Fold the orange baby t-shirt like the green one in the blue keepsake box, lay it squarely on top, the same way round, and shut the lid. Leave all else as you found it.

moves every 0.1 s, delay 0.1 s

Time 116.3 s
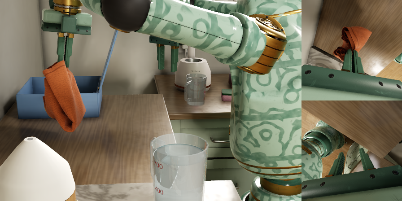C518 R514576580500600500424500565040e535534649 L447555504486599494593515534003e492513447

L479495494499493504500
L479495493500493504500
L479495493500492504500
L480495493499492504500
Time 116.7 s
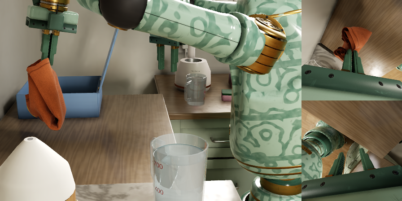C518 R514576580500600500424500565040e535534649 L437553501482598491587520544003e491512450

L480495494499492504500
L480494494499492505500
L480494494499493505500
L481495494500493504500
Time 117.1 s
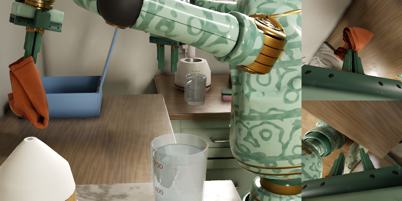C518 R514576580500600500424500565040e535534649 L428551498477597488580526554003e489512454

L482495494500493504500
L483496494499494503500
L484496494499494503500
L486496495499494503500
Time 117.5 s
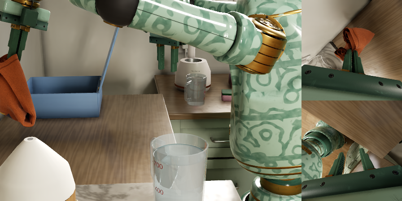C518 R514576580500600500424500565040e535534649 L421549496474596485574529561003e487512458

L487496496500495503500
L489496497500496503500
L491497497500497503500
L496498498
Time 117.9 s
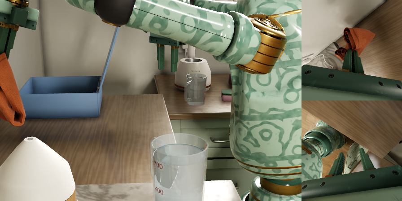C518 R514576580500600500424500565040e535534649 L414548494472594482567532567003e486512463

L499499499
hold
L501499500
L501499500499499500500
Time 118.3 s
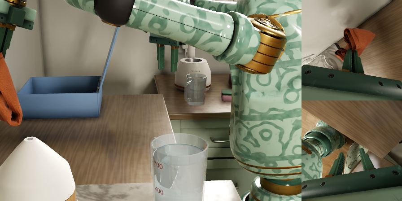C518 R514576580500600500424500565040e535534649 L412548493471594482565533568003e486513463

hold
L501499500500500500500 B500500495
B500500484
B500500470
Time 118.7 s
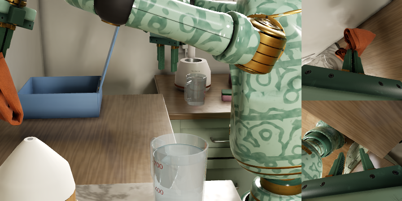C518 R514576581500600500425500566040e535534649 L412548494471594481565534568003e486512464

B500500456
B500500445
B500500436
B500500430
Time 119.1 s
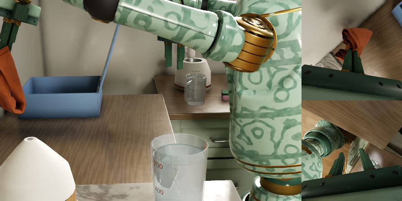C518 R521576591500600500434500575040e551534656 L409548518469594485574533559003e478512479

B500500428
B500500429
B500500432
B500500440
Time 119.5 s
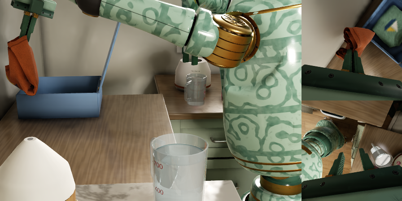C518 R536577606500600499451500587040e578534663 L411548558467594492584534542003e470512506

B500500450
B500500461
B500500475
B500500489
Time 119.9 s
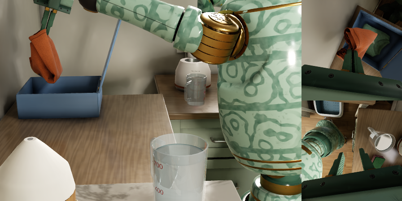C518 R548577614500600499466500594040e599534665 L417548587466594497590534528003e467512526

hold
hold
hold
hold
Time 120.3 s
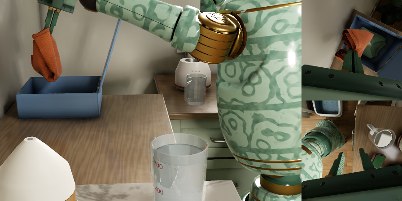C518 R550576615500600500467500595040e602534665 L418548590466594498590534526003e467512528

hold
hold
hold
hold
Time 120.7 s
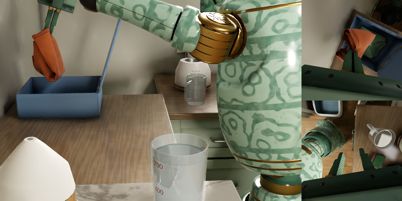C518 R550576615500600500467500595040e602534665 L418548590466594498590534526003e467512528

hold
hold
hold
hold
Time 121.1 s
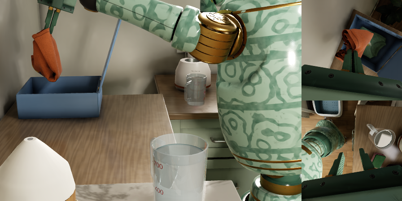C518 R550576615500600500467500595040e602534665 L418548590466594498590534526003e467512528

hold
hold
hold
hold
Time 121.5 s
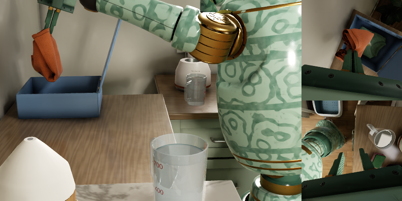C518 R550576615500600500467500595040e602534665 L418548590466594498590534526003e467512528

hold
hold
hold
hold
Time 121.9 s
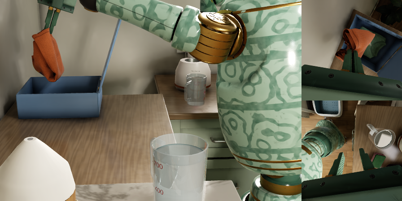C518 R550576615500600500467500595040e602534665 L418548590466594498590534526003e467512528

hold
hold
hold
hold
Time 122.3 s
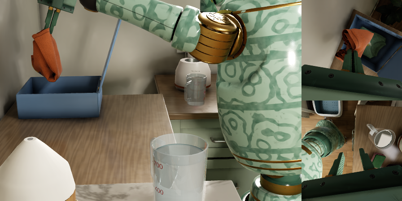C518 R550576615500600500467500595040e602534665 L418548590466594498590534526003e467512528

hold
hold
L497499499
L493500499500500501500
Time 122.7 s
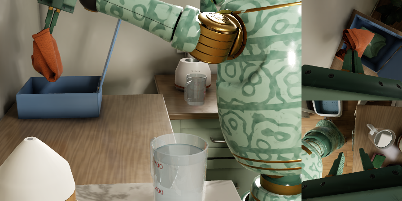C518 R550576615500600500467500595040e602534665 L418548590466594498590534526003e467512528

L491501500
L491501500500500502500
L490502500
L489502500500500502500
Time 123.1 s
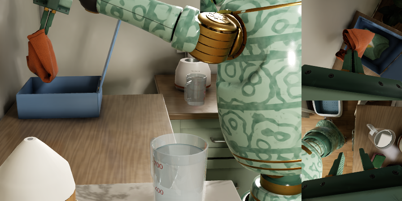C518 R550576615500600500467500595040e602534665 L414548590464593498590535527003e467513530

L488503500500500502500
L488504500500500502500
L488505499500500503500
L488505499500500503500
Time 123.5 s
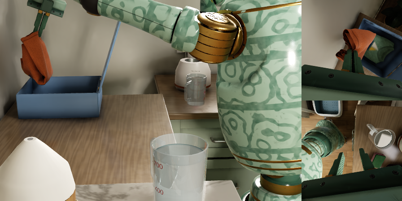C518 R550576615500600500467500595040e602534665 L408550590462592497589537527003e468515533

L489505500500500502500
L490506500500500502500
L490507499500500503500
L490508499500500503500
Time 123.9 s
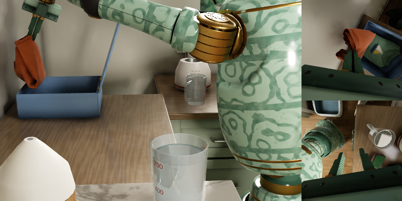C518 R550576615500600500467500595040e602534665 L404553590459591497588540527003e468517535

L490510499500500502500
L491511501500500502500
L493511501500500502500
L496512500500500502500
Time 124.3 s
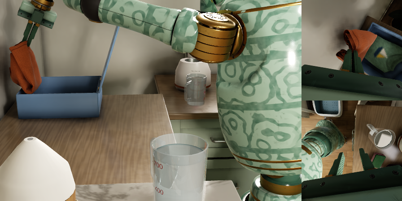C518 R550576615500600500467500595040e602534665 L399558590456590497586543527003e468520536

L498511499
L499509499
L500509499
L501509499
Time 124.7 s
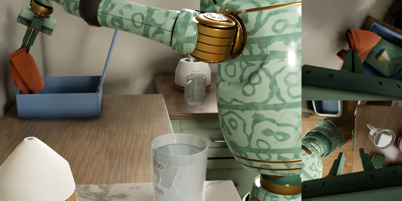C518 R550576615500600500467500595040e602534665 L398563590455589497586544527003e467523536

L501508500
L500506500
L500505500
L501504499
